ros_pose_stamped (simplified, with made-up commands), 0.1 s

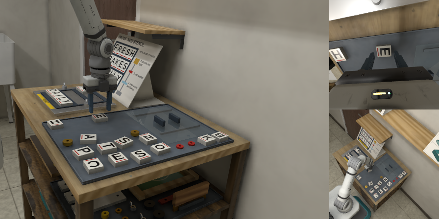R 530 151 53, 1 0 -100, 100 -10 0, 56. Base. Camera 72 -747 434, 61 71 -35, 78 -62 9
pose: {position: {x: 0.5297, y: 0.1513, z: 0.0534}, orientation: {x: 0.741, y: 0.671, z: 0.003, w: 0.001}}
gripper: {position: 0.0560}
base: {forward: 0.0000, left: 0.0000, turn_left: 0.000}

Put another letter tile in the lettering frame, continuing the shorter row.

pose: {position: {x: 0.5288, y: 0.1513, z: 0.0361}, orientation: {x: 0.741, y: 0.671, z: 0.002, w: 0.000}}
